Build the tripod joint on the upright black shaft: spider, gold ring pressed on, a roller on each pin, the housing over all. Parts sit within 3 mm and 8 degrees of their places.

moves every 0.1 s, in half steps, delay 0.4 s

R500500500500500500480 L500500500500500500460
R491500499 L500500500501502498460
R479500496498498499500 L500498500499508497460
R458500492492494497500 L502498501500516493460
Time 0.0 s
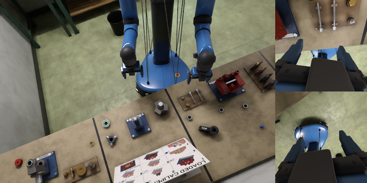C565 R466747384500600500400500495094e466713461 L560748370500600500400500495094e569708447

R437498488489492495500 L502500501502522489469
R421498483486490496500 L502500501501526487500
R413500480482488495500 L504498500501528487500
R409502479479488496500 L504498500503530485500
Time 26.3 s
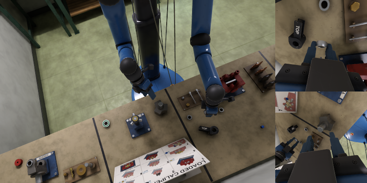C565 R491723340535590475427543553045e455714421 L569751324509599492510507599028e559701407

R510500511 L392480476499506535500
L392480476496506536500
L395480478496508536500
R500500500 L396478481498508537500
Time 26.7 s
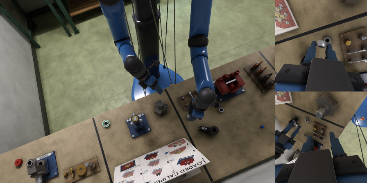C565 R503725350549585481442548566045e452713428 L542748317482598490513512598028e555698403

L395478485499508535500
L396478488497506534500
L401482491498506532500
L412484496499506528500
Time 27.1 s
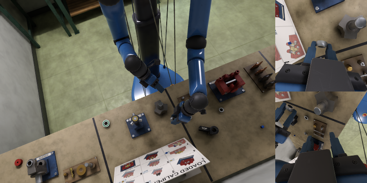C565 R504725351550584482444548568045e452713429 L521744313460591490515517597028e551694397

L437490498497502519500
L461494498499500513500
L481496500
L494498501
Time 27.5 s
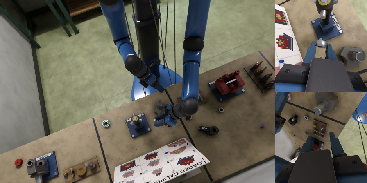C565 R504725351550584482444548568045e452713429 L495739309435576493516523596028e547690392

hold
L500500500500502500500
hold
hold
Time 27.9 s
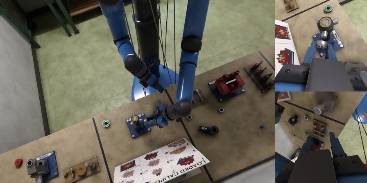C565 R504726351550584482444548568045e452713429 L485737309427568493515526595028e544688391

hold
hold
L501500503
L501500506
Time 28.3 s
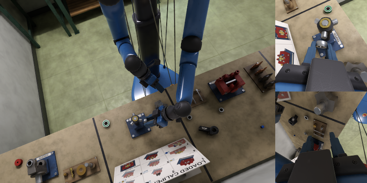C565 R504726351550584482444548568045e452713429 L485737309427568493515526595028e544687391

L500498507
hold
hold
hold
L493502500500498500500
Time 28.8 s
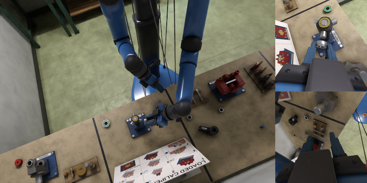C565 R504726351550584482444548568045e452713429 L485737310427568493515526595028e544688391

L485504502
L479502503
L476498504
L475498505
L475500505
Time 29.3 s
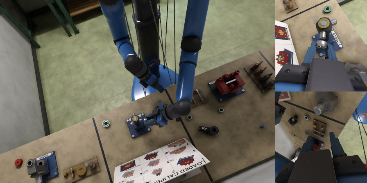C565 R504726351550584482444548568045e452713429 L485737310427568493515526595028e544688392

L485500502
L494500501
hold
hold
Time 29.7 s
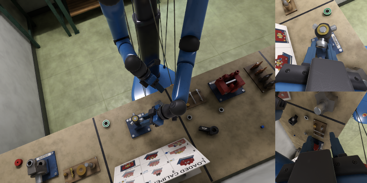C565 R504726351550584482444548568045e452713429 L479738311427568493515526596028e541688392

L494500501500500500517
hold
hold
hold
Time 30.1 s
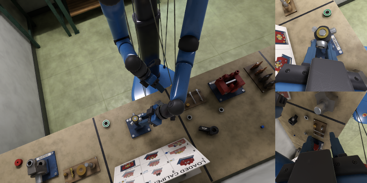C565 R505726351550584482444548568045e452713429 L478738311427568493515526595028e541688392

hold
hold
hold
hold
hold
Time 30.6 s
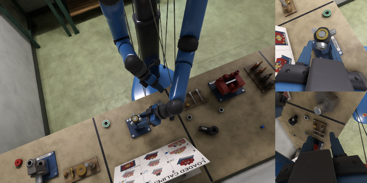C565 R504726351550584482444548568045e452713429 L477738311427568493515526595045e540688392

L501500498
hold
hold
L502498501
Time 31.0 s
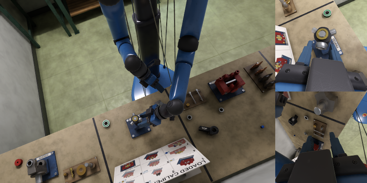C565 R504726351550584482444548568045e452713429 L477738311427568493515526595045e540688392

hold
R501502503 L502500501
R504510512506500499500 L513500499
R508522524510498499500 L527498496
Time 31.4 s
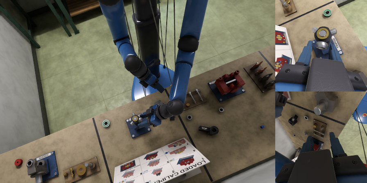C565 R504726351550584482444548568045e452713429 L477738311427568493515526595045e541688392

R518540542517496496500 L542494494499500502500
R527554558523496493500 L556486491498498503500
R533560567526498493500 L565464492497496505500
R541562569530500491500 L566440493493494507500
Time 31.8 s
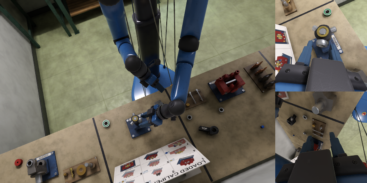C565 R505727352551585483445547569045e451713430 L479738311427568493515526595045e541688392

R552560567530502486500 L560424498489492510500
R560554555529504485500 L555416507489492510500
R568544534527508484500 L554414516490490508500
R580534513524512482500 L554416523490490508500
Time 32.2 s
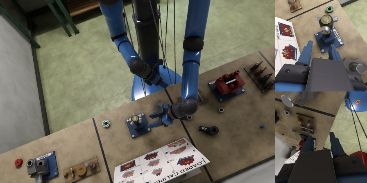C565 R511740366555584501445536575045e448711435 L492732309425566489512529595045e547691393

R589522491518514483500 L554420530488492507500
R595510471515516484500 L556424538488492507500
R598502458514516485500 L556430546490492505500
R595496452511514486500 L560436551491490503500
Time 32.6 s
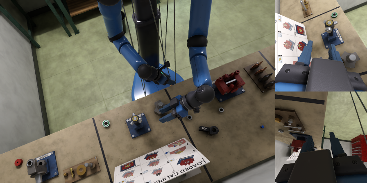C565 R525751376564575515452524584045e444711435 L505713311423560478502537593045e554697400

R591488447509514487500 L561444556489490502500
R591484444506516490500 L565454561490490501500
R590482441505514492500 L570470564492490497500
R587480439504514493500 L574484566494490494500
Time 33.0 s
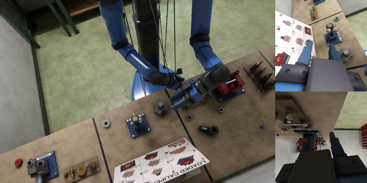C565 R546754370574565516464518592045e449713423 L518697320423554467494545589045e559702408

R585480438505514496500 L575506565497490493500
R585482438507514497500 L575526560500490493500
R583486437506514502500 L570544557505494492500
R579490436507514504500 L564560555508498491500
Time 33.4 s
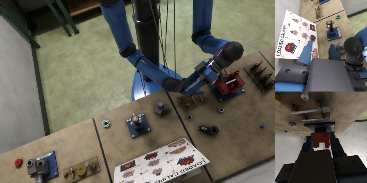C565 R566751358580559512475514596045e461714410 L533688334427552457487552585045e564707419

R569500440506514509500 L553574555509502494500
R558514447507512514500 L538582555509504494500
R538526460508510517500 L525584557509506497500
R517534473505508518500 L512584560510510499500
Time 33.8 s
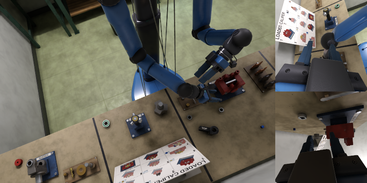C565 R585748345581558506485509599045e476710396 L549695348433557453485552584045e566711431

R504534486503504514500 L499582561509512501500
R499524494502502508500 L490572556507512500500
R497514498 L491548537504508500500
L494526517503504499500
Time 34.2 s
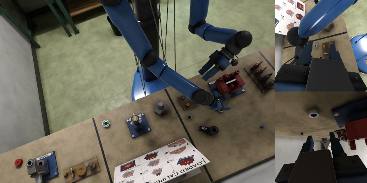C565 R596753335575566504493502600045e491702385 L557713361433562460490546588045e562713444

L498510506
R500500500 L500502500
R500500500502500501500
hold
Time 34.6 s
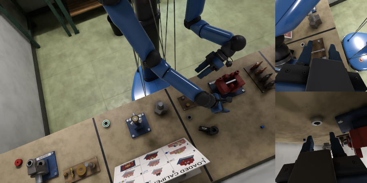C565 R596758333571570504495500600045e495699382 L556726371429563467496542590045e557714454

hold
hold
hold
hold
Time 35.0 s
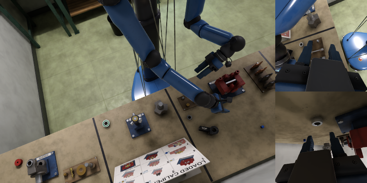C565 R596758333571571504495500600045e495699382 L555727371430564468497542591045e557714454

hold
L498500499
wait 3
R494520498
R489538495499502502500
R492534495
R498524496
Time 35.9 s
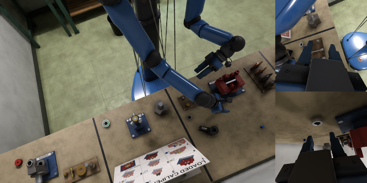C565 R596758333571571504495500600045e495699381 L555727371430564468497542591045e557714454

R500520500
R499518502
R499510502
hold
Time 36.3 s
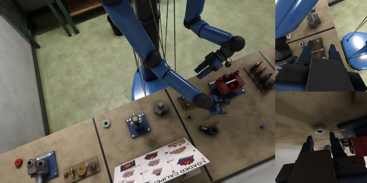C565 R595763332570571503495500600045e496698381 L555727371430564468497542591045e557714454

R500500500
R500500500500500500460
R500500500500500500460
R500500500500500500460
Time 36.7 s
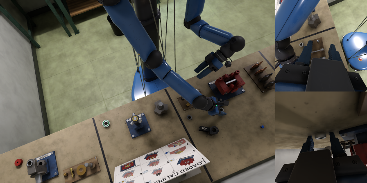C565 R595767332570571503495500600045e497697379 L555727371430564468497542591045e557714454

hold
R500498500500500500467
hold
hold
hold
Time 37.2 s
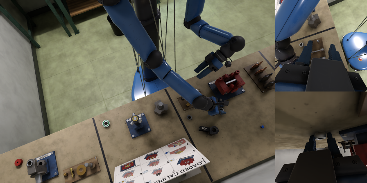C565 R595767332570571503495500600029e497697379 L555727371430564468497542591045e557714454

R500490500
R497480501498498499500
R491474499492496497500
R482468498485494493500
R458458499479492489500 L499498502
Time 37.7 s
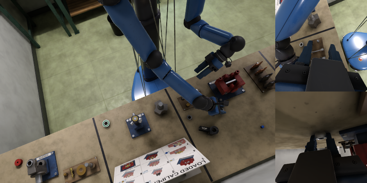C565 R595767332570571503495500600029e497697379 L555727371430564468497542591045e557714454

R435448498476490485500
R423444498476488482500
R414444497474490481500
R410448497475492479500
